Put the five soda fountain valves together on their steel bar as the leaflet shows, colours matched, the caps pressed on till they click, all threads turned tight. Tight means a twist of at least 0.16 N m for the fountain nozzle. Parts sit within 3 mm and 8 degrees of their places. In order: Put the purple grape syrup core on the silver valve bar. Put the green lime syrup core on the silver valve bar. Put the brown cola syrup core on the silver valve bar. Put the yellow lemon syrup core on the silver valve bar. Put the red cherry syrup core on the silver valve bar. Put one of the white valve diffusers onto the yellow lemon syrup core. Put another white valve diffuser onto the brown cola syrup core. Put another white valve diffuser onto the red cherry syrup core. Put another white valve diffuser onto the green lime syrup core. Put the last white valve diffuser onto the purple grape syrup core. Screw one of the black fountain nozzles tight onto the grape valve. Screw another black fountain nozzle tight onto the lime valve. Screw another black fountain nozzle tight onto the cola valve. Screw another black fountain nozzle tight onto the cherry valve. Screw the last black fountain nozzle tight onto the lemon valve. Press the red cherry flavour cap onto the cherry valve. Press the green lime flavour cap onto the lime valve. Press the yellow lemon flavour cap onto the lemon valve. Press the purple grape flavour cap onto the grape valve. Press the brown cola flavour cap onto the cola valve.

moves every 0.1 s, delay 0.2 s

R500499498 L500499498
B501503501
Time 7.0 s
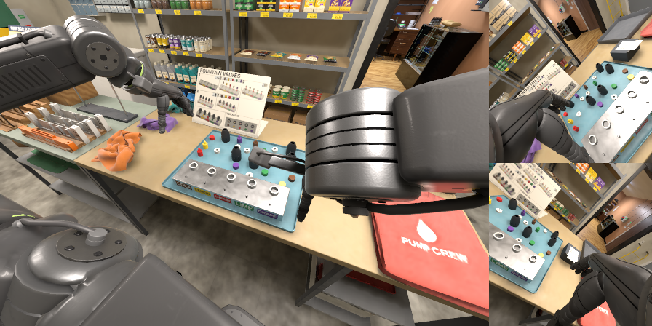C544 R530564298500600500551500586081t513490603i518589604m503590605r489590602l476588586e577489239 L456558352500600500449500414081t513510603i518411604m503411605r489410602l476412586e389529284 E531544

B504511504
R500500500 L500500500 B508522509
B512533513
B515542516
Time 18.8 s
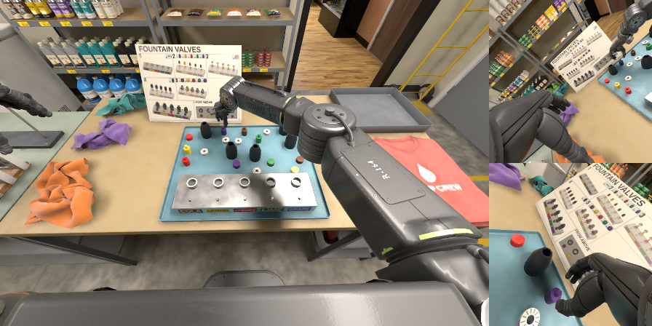C553 R479617389500600500450500587035t513516605i520563606m505564605r492534556l482533550e539562312 L399555312500600500502500400081t513510603i518411604m503411605r489410602l476412586e377526218 E499553

Rt500496501i500501501m500501501
Ri500501501r500500501
Ri500502500
hold
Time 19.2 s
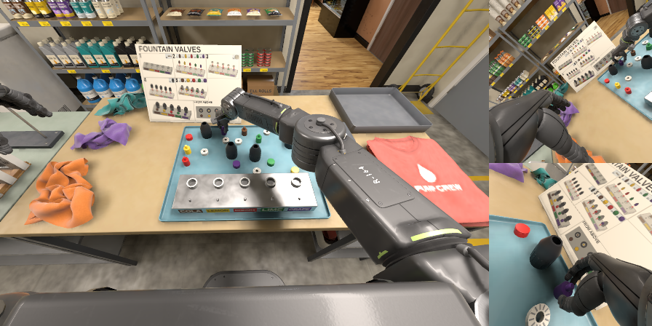C553 R479623389500600500450500587028t513520604i520561606m505561605r492534555l482533550e538564312 L399555312500600500502500400081t513510603i518411604m503411605r489410602l476412586e377526218 E499553

hold
Rt500505500i500496500m500496500
Rt500507500m500495500
Ri500495500m500495500
Rt500505500i500495500m500494500
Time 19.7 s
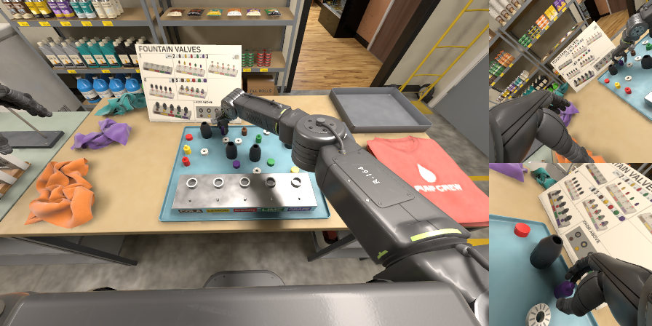C553 R479623389500600500450500587030t513518605i520561605m505561605r492534556l482533550e538564312 L399555312500600500502500400081t513510603i518411604m503411605r489410602l476412586e377526218 E499553

Rt500501500i500497500m500498500
Rt500506498m500498498r500500499
R501494499t501512496i500497499m500496498r500500497l501500498
R502487498t501516495i499495498m500494497
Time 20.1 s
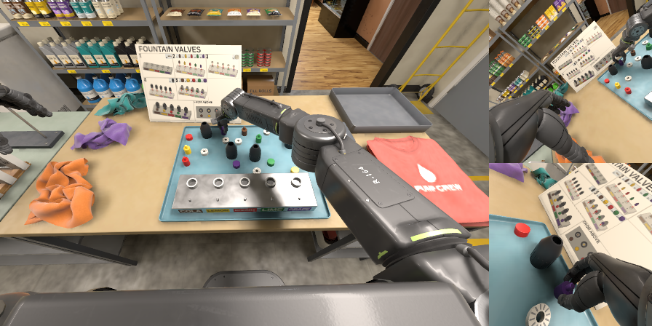C553 R479623389500600500450500587020t513523605i520555606m505555606r492534556l482533550e538564312 L399555312500600500502500400081t513510603i518411604m503411605r489410602l476412586e377526218 E499553

R502473498t501513496i499493498r500500497
R505461495t501513496i499492498m500492497l500500498
R514453484500498500500r500500498
R527452471500497500500r500500498l500500498e561467506
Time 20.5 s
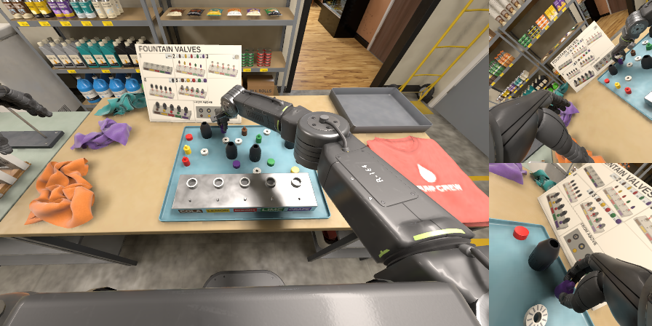C553 R480618389500600500451500587017t513526604i520556605m505555605r492534552l482533547e541560313 L399555312501600500502500400081t513510603i518411604m503411605r489410602l476412586e377526218 E499553

R540465458500496500500e575470501
R549481449499495500500t501514496r500500498l501501498
R553493444498494500500
R553498442498493500500
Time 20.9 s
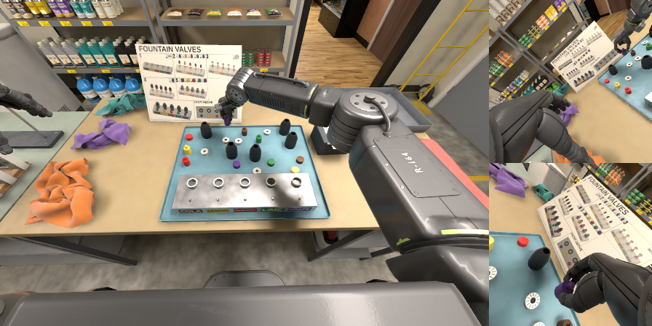C553 R489603379500600502448499585017t513525604i520555605m506555605r492534550l482533545e566550314 L399555312501600500502500400081t513510603i518411604m503411605r489410602l476412586e377526218 E499553

R553499442498493500500m499493498r500501498l500501499
R553500442498494500500e563497469
R553500443498494499500e560496464
R553500443498494499500e557496459
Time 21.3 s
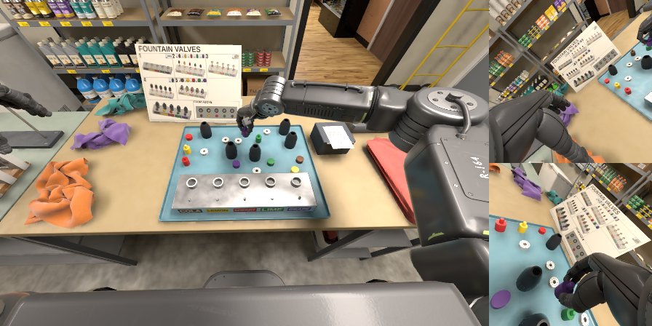C553 R507602359500600501441499581017t513525604i520555605m505555605r492534548l482535544e591549305 L398554312501600500502500400081t513510603i518411604m503411605r489410602l476412586e377526218 E499553

R553500443499494500500r499501499l499500499e555499452
R552500443499494500500
R549502447499494500500
R544503452498494499500
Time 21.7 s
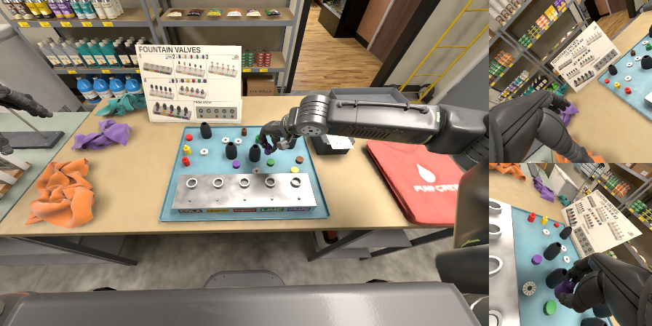C553 R523603342500600501437499577017t513525604i520555605m505555605r492535547l482535543e606548293 L398555312501600500502500400081t513510603i518411604m503411605r489410602l476412586e377526218 E499553

R534506462
R524507473498497500500
R515507484499498500500
R508506492
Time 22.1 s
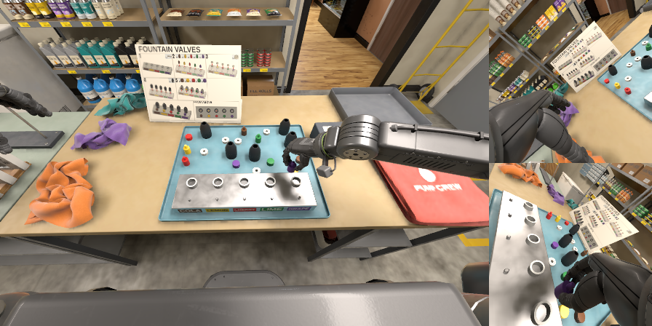C553 R538603325500600501432499573017t513525604i520555605m505555605r491535547l481535542e621549274 L398554313501600500502500400081t513510603i518411604m503411605r489410602l476412586e376526219 E499553

hold
hold
hold
hold
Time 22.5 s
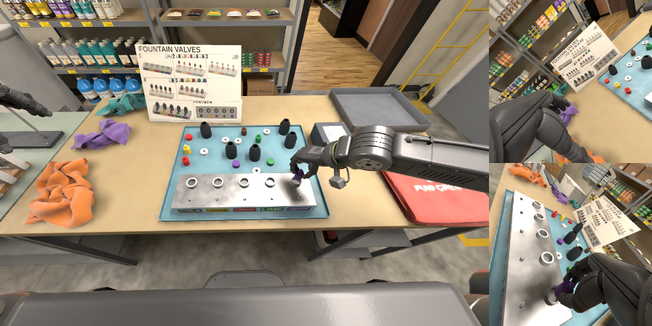C553 R542605321500600500430500572017t513525604i520555605m505555605r491535547l481535542e623550269 L398554313500600500502500400081t513510603i518411604m503411605r489410602l476412586e377526219 E499553

hold
R500500499
hold
hold
R500500499
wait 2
R500503499
R500507498
R500510498
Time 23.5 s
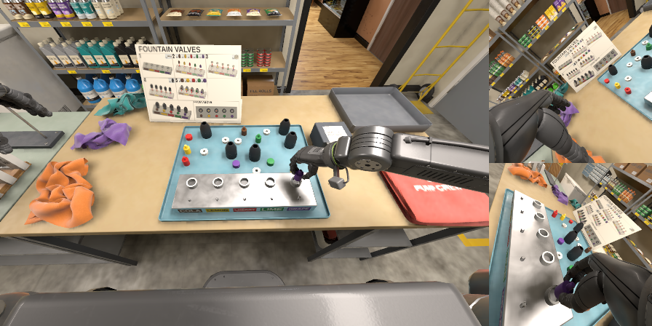C553 R542606321500600500430500572017t513525604i520555605m505555605r491535547l481535542e623551269 L398554313500600500502500400081t513510603i518411604m503411605r489410602l476412586e377526219 E499553

R500510498
R500511499
R501512499
R501511499
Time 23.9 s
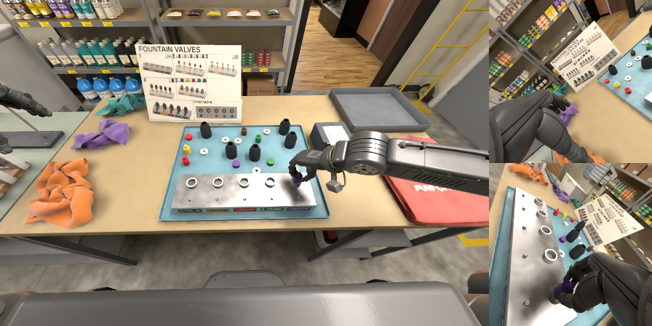C553 R542609321500600500430500572017t513525604i520555605m505555605r491535547l481535542e623552269 L398554313500600500502500400081t513510603i518411604m503411605r489410602l476412586e377526219 E499553

R501508499
R500504499
hold
hold
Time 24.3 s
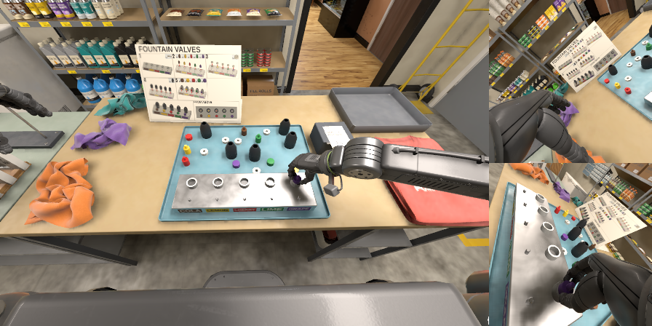C553 R542613321500600500431500572017t513525604i520555605m505555605r491535547l481535542e623553270 L398554313500600500502500400081t513510603i518411604m503411605r489410602l476412586e377526219 E499553

Rt501510497i499494498m500495498r500501500
Rt500503499i500498499m500498499
Rt500499500i500501500m500501500r500499500
R500499499t500499500i500502500r500499500
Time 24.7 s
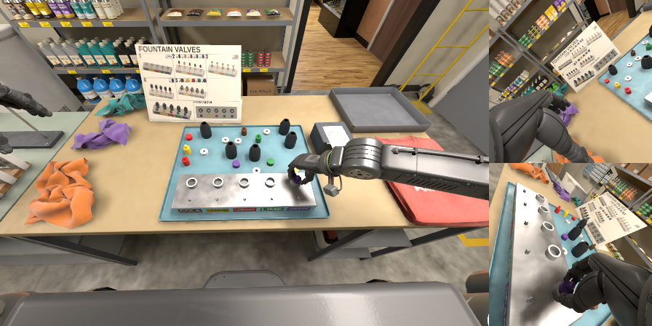C553 R542613321500600500431500572018t513525604i520555605m505555605r491536547l481535542e623553270 L398554313500600500502500400081t513510603i518411604m503411605r489410602l476412586e377526219 E499553

R500495499t500499500i500502500m500502500
R500489500t500498500i500503500m500503500
R498479506t500494500i500505500m500506500r500500501l500500501
R494472514500501500500t500489500i500510500m500510500r500499503l500499503e495488513
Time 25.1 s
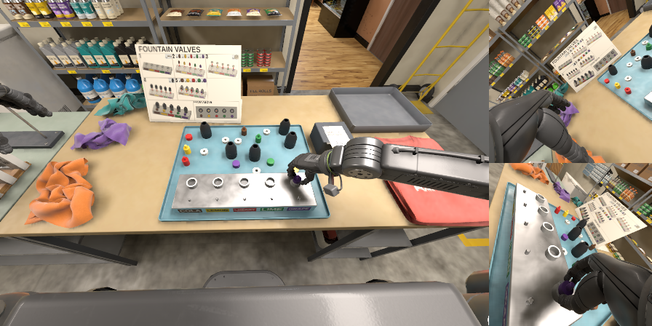C553 R542611321500600500430500572023t512523604i520558605m505558605r491535547l481535542e623553269 L398554313500600500502500400081t513510603i518411604m503411605r489410602l476412586e377526219 E499553

R485475531500503500500t500490500l501499505e486487528
R478484546500504500500r500499506l501499503e476489542
R473493557500504500500m501502500e468494549
R471497560501505500500l500500501e464496548
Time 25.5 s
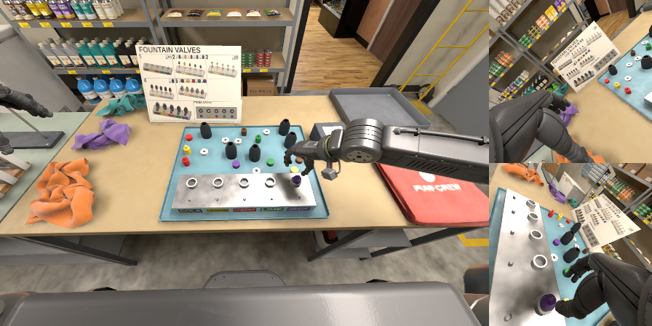C553 R539604328500600500432500573042t512513604i520567605m505567605r491534550l481534546e621550274 L398555313500600500502500400081t513510603i518411604m503411605r489410602l476412586e376526219 E499553

R471499560501505500500r500500502e459497546
R471499560501505500500l500500501
R471499561501505500500l501500501
R471499561502505500500l501500501
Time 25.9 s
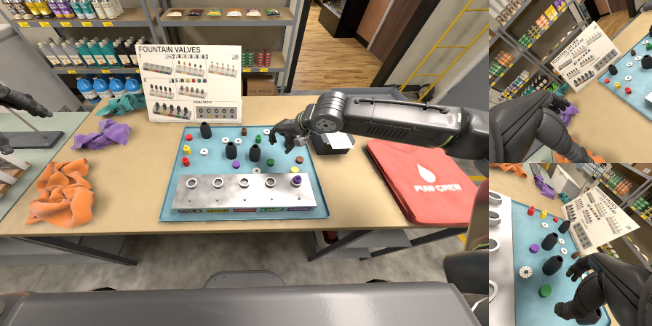C553 R527603352501600499436501577044t512511604i520568605m506568605r491533555l481533548e605547294 L398554313500600500502500400081t513510603i518411604m503411605r489410602l476412586e377526219 E499553

R474503556502505500500l500500501
R478507548502504500500l500500501
R485512533l500500501
R491516520501502500500
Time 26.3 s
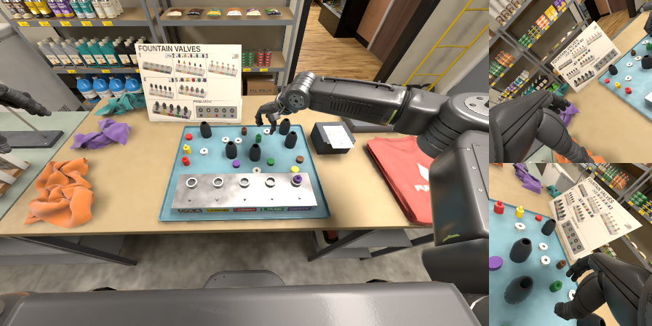C553 R518603372501600499441501581044t512511604i520568605m506568605r491533555l482533549e589549306 L398554312500600500502500400081t513510603i518411604m503411605r489410602l476412586e377526218 E499553

R497513509
R500509503
hold
hold
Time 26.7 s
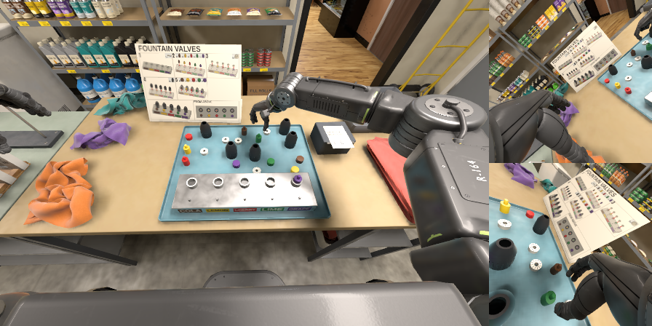C553 R515608377501600499442501581044t512511604i520568605m506568605r491533555l482533549e583552308 L398554312500600500502500400081t513510603i518411604m503411605r489410602l476412586e377526218 E499553

hold
R501511499t500503500i500497500m500497500l501499501e500503499
R502523499t500505500i500495500m500495500e499509499
R502533499t500505500m500495500e495514501
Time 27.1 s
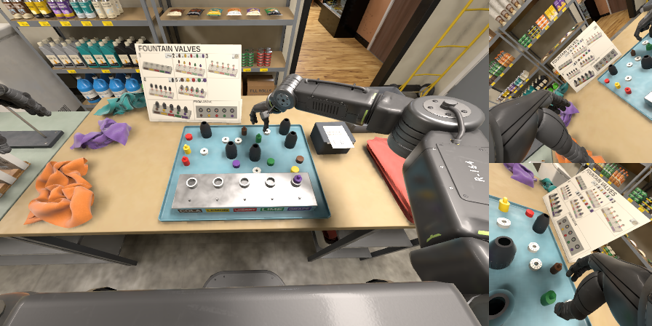C553 R515609377501600499442501582043t512512604i520567605m506567605r491533555l482533550e583552308 L398554312500600500502500400081t513510603i518411604m503411605r489410602l476412586e377526219 E499553

R502535498t500501500i500499500m500499500
R501528498t501506499i500497500m500497499l500500499
R501518498t501500500i500500501m500499500l500501500
R501508499t500505500i500497500m500497500l500500499
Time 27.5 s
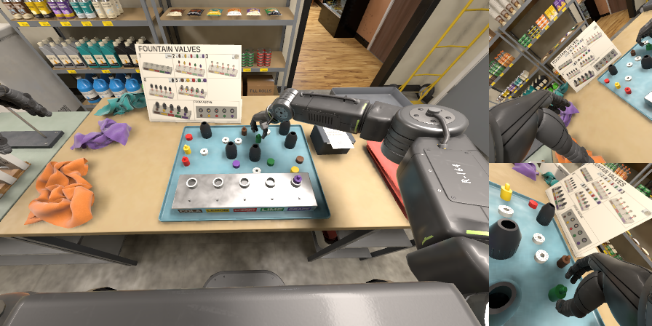C553 R516621377501600499442501582034t513516604i520563605m506563605r492533555l482533550e582558309 L398555312500600500502500400081t513510603i518411604m503411605r489410602l476412586e377526218 E499553

R501503499501500501500t499499501i500499500m500500501l500500501
hold
R501499499
hold
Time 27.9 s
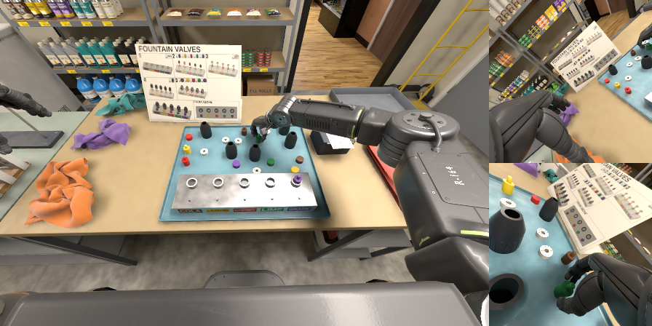C553 R516624377500600500442500581031t512518605i520561605m506561605r492533555l482533550e582559308 L398554312500600500502500400081t513510603i518411604m503411605r489410602l476412586e377526218 E499553

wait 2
Rt500507500i500495500m500494500l500500499
hold
Rt500507500i500495500m500494500
Rt500502499i500499500m500499499
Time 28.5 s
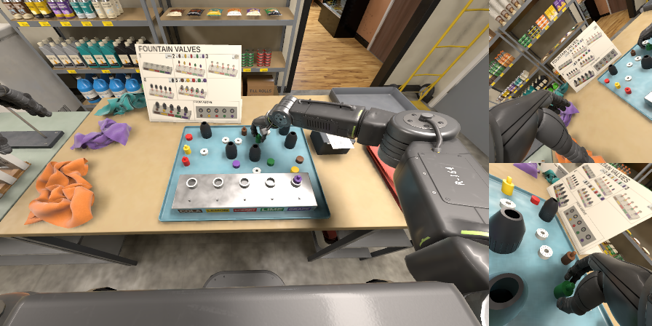C553 R516623377500600500442500581023t512522605i520557605m506557606r492533555l482533550e582559308 L398554312500600500502500400081t513510603i518411604m503411605r489410602l476412586e377526218 E499553

Rt501507498i499496499m500496498
R501498499t501513496i499494498m499494497r500500498l501500498
R501494499t501515495i499492498m499493498
R501488499r500500497l501500498
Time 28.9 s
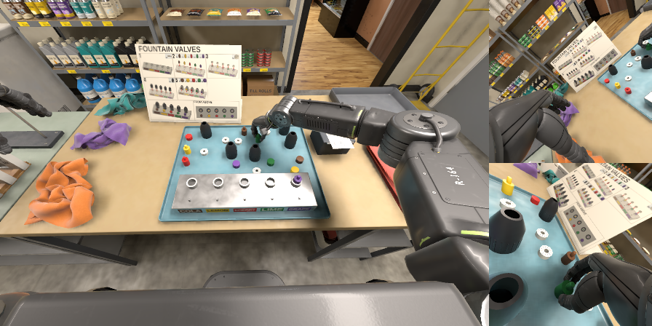C553 R516623377500600500442500581019t513524604i520556605m506555605r492533555l482533550e582559308 L398554312500600500502500400081t513510603i518411604m503411605r489410602l476412586e377526218 E499553

R501477498l501500498
R501466495m500493498r500500498
R502456484r500500498l500500498e514475496
R504453471
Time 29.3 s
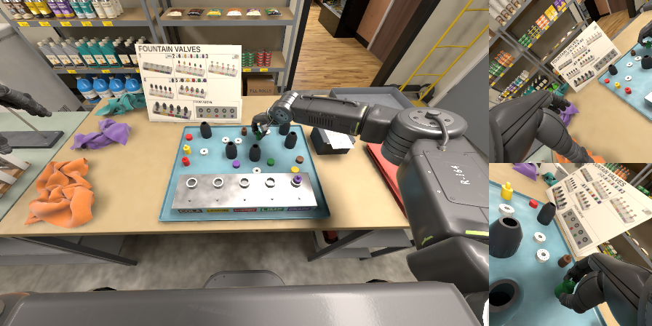C553 R516618377500600500442500581017t513526604i520556605m505555605r492533552l483533547e583558308 L398555312500600500502500400081t513510603i518411604m503411605r489410602l476412586e377526218 E499553

R505463455t501513496r500500498l500500498
R507477442
R508490435
R508497432r500501499l500501499e530496479
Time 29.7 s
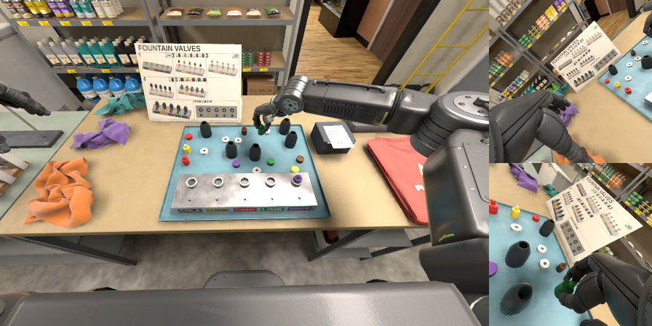C553 R517603366500600501442499582017t512525604i520556605m505554605r492533550l482533545e590549305 L398554312501600500502500400081t513510603i518411604m503411605r489410602l476412586e377526219 E499553

R508500431e527497479
R508501431
R507502436
R506503442r500501499l500501499
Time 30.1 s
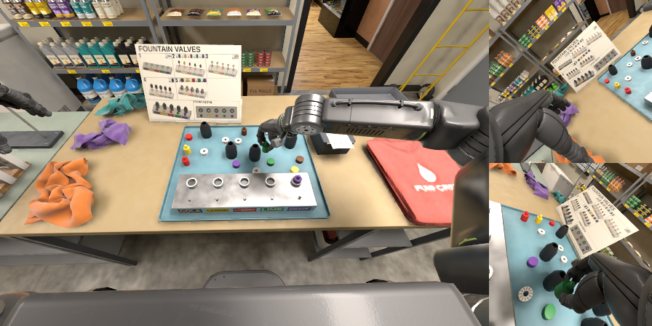C553 R519602343500600501442499582017t512525604i520556605m505554605r492534549l482534544e601547297 L398554313501600500502500400081t513510603i518411604m503411605r489410602l476412586e377526219 E499553

R505505455
R504507467
R503507481
R502505490t500513496r499501499
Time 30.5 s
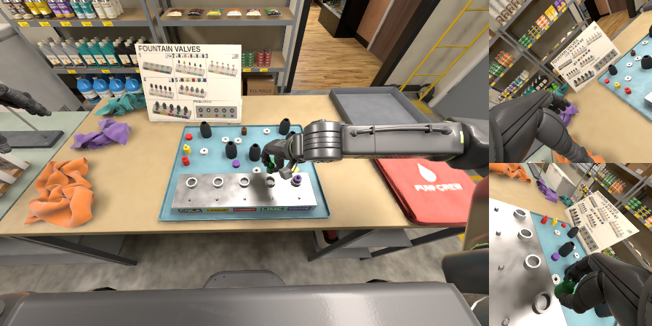C553 R521603324500600501442499582017t512525604i520556605m505554605r492535548l482535543e608549291 L398554313501600500502500400081t513510603i518411604m503411605r489410602l476412586e377526219 E499553

R501503495
hold
hold
hold
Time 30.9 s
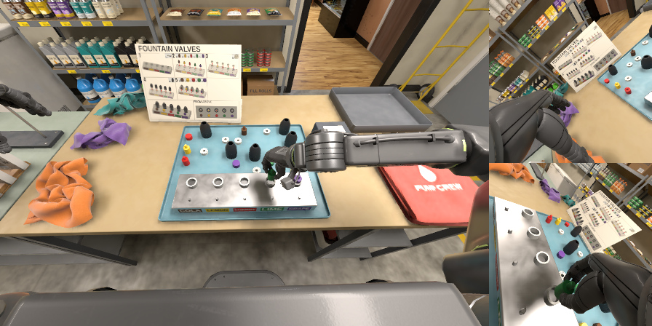C553 R521605321500600500442500582017t512525604i520555605m505554605r491536547l482535543e609550290 L398554313500600500502500400081t513510603i518411604m503411605r489410602l476412586e377526219 E499553

R501504499
R501509498
R501511498
R501511499e497501502
R501512499e499503501
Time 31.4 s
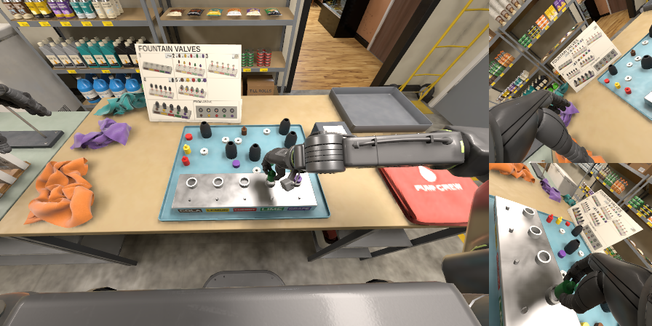C553 R521607320500600500442500581017t512525604i520555605m505554605r491536547l482535543e609552290 L398554313500600500502500400081t513510603i518411604m503411605r489410602l476412586e377526219 E499553

R500512499500500500500
R501511499
R501507499
R501504499
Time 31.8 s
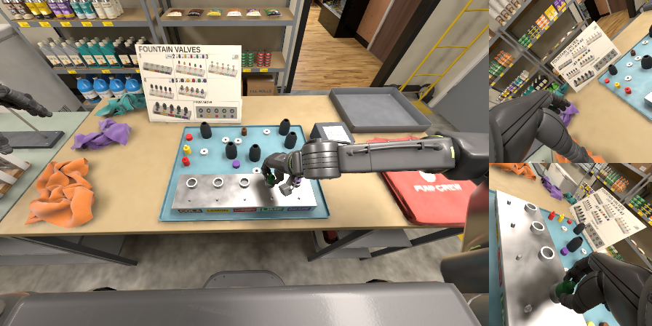C553 R521612320500600500442500581017t512525604i520555605m505555605r491536547l482535543e609553291 L398555313500600500502500400081t513510603i518411604m503411605r489410602l476412586e377526219 E499553

Ri499492497r500501500
hold
hold
Rt501506499i499496499m500497499
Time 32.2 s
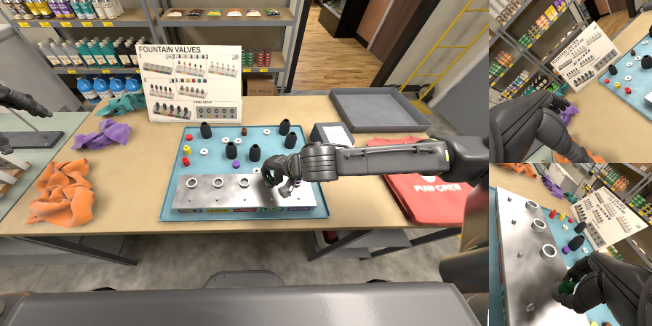C553 R521613321500600500442500581017t512525604i520555605m505554605r491536547l482535543e609554291 L398555313500600500502500400081t513510603i518411604m503411605r489410602l476412586e377526219 E499553

Rt500501500i500500501m500500501r500499500
Rt500500499i500501500m500501500
R501500499t500499499i500502500m500502500
R501495499t500499500i500503500m500503500
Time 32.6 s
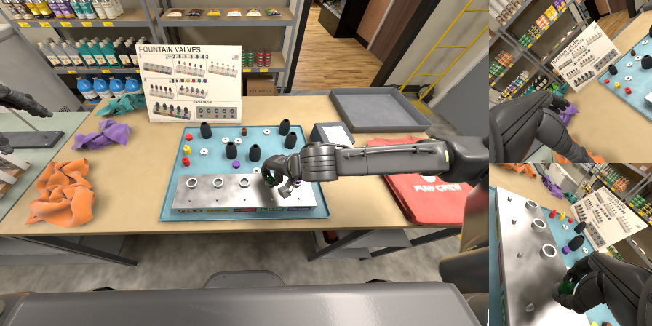C553 R521613321500600500442500581019t512524604i520556605m505554605r491536547l482535543e609554291 L398555313500600500502500400081t513510603i518411604m503411605r489410602l476412586e377526219 E499553

R500488501t500498500i500503500m500504501
R498477507t500492500i500508500m500509500r500500502l500500502
R495471517t501489500i500509500m500511500r500499503l500499503
R489475537r500498504l501498505
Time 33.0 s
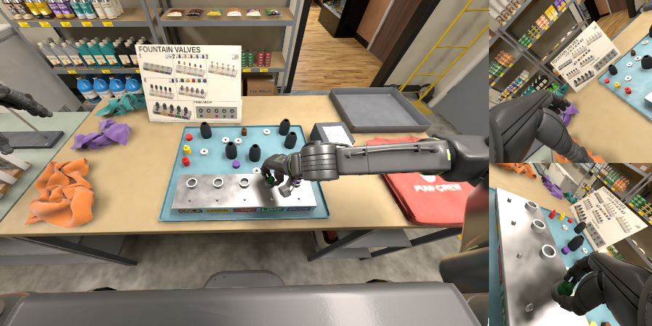C553 R521612321500600500442500581023t512522604i520559605m505557605r491535547l482535543e609553291 L398555313500600500502500400081t513510603i518411604m503411605r489410602l476412586e377526219 E499553

R483485555r500499505e474488523
R479493567l500500502e467493528
R478497572m501500500r500501503l500500501e461494529
R478498572r500500502l500500501
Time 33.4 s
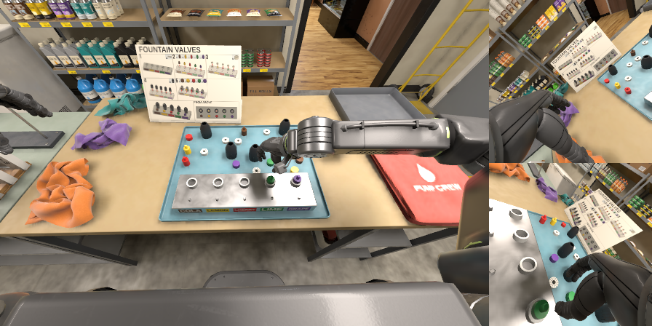C553 R517603335500600499442501581044t513512604i520567605m505568605r491534553l482533548e601547298 L398554313500600500502500400081t513510603i518411604m503411605r489410602l476412586e377526219 E499553

R478499572l500500501
R478498572l500500501
R478500571
R480503566
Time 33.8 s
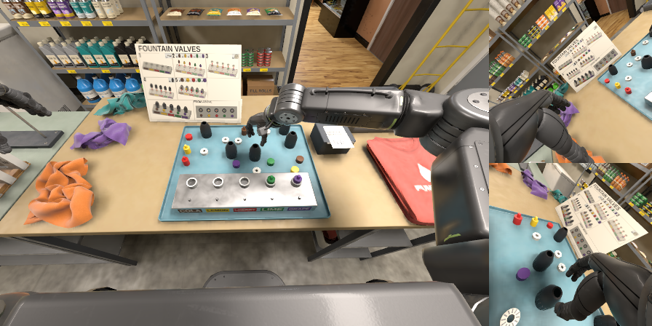C553 R509603361500600498442502581044t513511604i520567605m506568605r492534555l482533549e586547307 L398554313500600500502500400081t513510603i518411604m503411605r489410602l476412586e377526219 E499553

R483506557l501500501
R488512541
R493516525e470512505
R498515511
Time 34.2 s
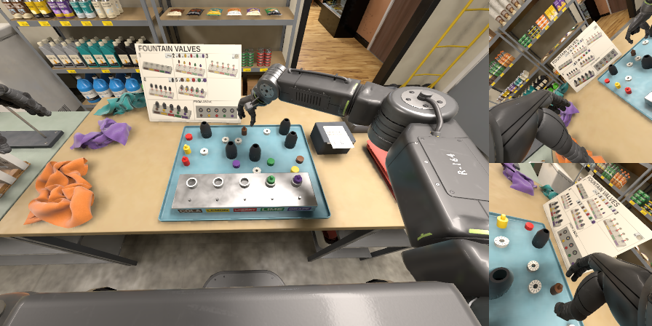C553 R502604383500600498442502581044t513511604i520567605m506568605r492534555l482533550e568552313 L398554312500600500502500400081t513510603i518411604m503411605r489410602l476412586e377526218 E499553

R500510504
hold
hold
R501500499
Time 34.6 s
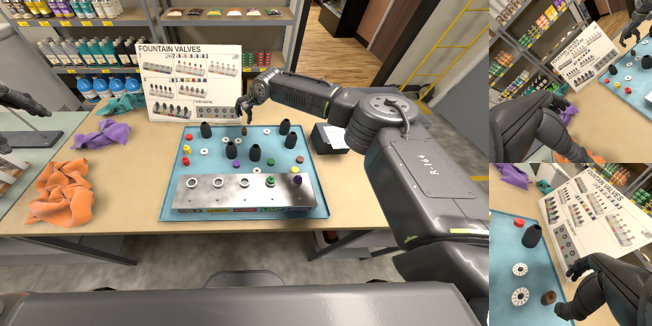C553 R501609388500600499442501581044t513511604i520567605m506568605r492534555l482533550e564555314 L398554312500600500502500400081t513510603i518411604m503411605r489410602l476412586e377526218 E499553

hold
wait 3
R502499498
hold
hold
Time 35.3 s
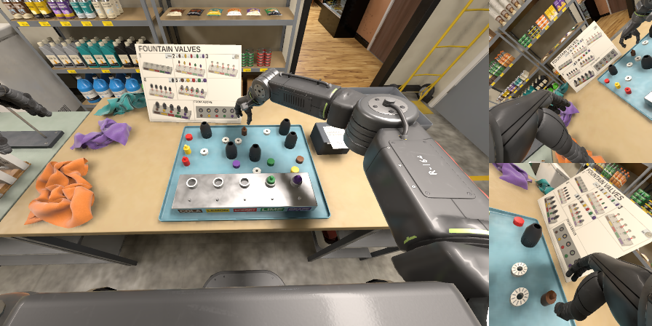C553 R501609388500600500442500581044t513511604i520567605m506568605r492534555l482533550e564555314 L398554312500600500502500400081t513510603i518411604m503411605r489410602l476412586e377526218 E499553

hold
R501511499t500503500i500497500m500498500
R501522499t500505500i500495500m500495500
R501532498i500495500
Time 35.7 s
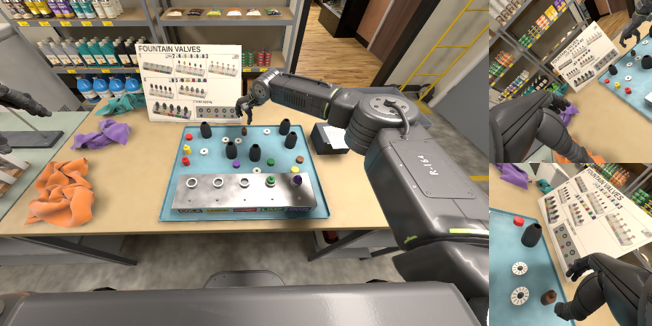C553 R501610388500600500442500581043t513512604i520567605m506568605r492534555l482533550e564555314 L398554312500600500502500400081t513510603i518411604m503411605r489410602l476412586e377526218 E499553

R501533498t500504500m500496500
R501527498t500504500m500499500
R501517499t500500501i500499500m500499500
R501508499t500502500i500498500m500499500
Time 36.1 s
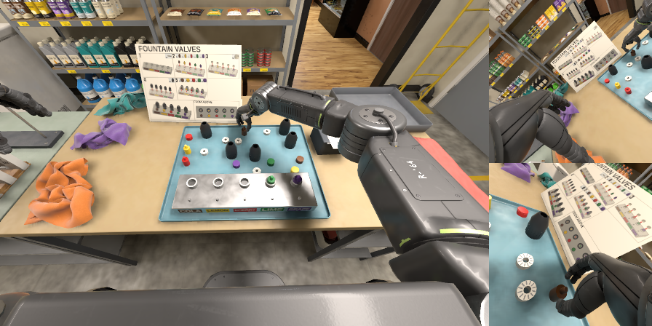C553 R501620388500600500442500581033t513516604i520562605m506563605r492534555l482533550e563560313 L398554312500600500502500400081t513510603i518411604m503411605r489410602l476412586e377526218 E499553

Rt500508498i499495499m500495499r500500498l500500498
Rt500501500i499500500m500499500r500500501l500499500
Rt500498501r500500501l500500501
Ri500503501r500500501l500500501
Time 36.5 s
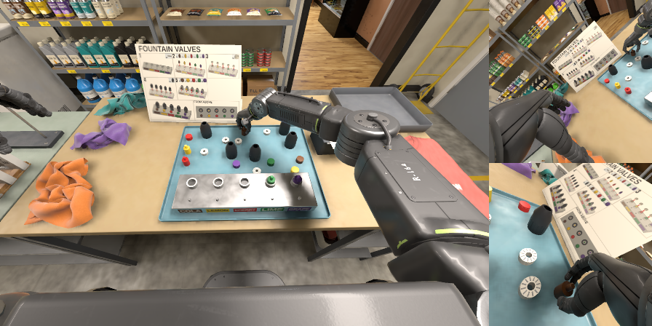C553 R501623388500600500442500581027t513520604i519560605m506560605r492534555l482532550e562563313 L398554312500600500502500400081t513510603i518411604m503411605r489410602l476412586e377526218 E499553

Rt500502500i501498500m500498500
Rt500506500i501495500m500496501
Rt500506500i500495500
Rt500505500i500495500m500495500
Rt500502499i500499499m500498499
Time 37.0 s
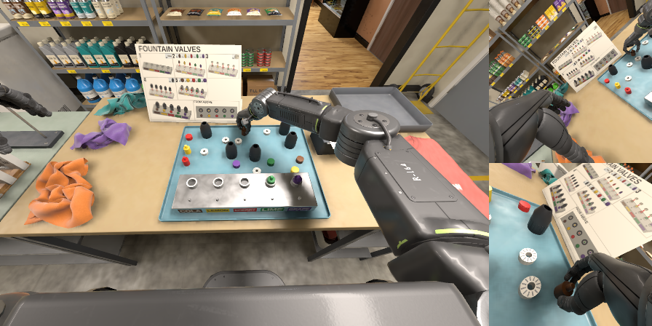C553 R501623388500600500442500581023t513522605i520558605m506558605r492534556l482533550e562563313 L398554312500600500502500400081t513510603i518411604m503411605r489410602l476412586e377526218 E499553

Rt500507498i499496499m500496499r500500499l500500499
R501498499t501513496i499494499m499495498r500500497l501500498
R501494499t501515496i499493499m499494498
R501487498i499493498m500493497r500500497l501500498
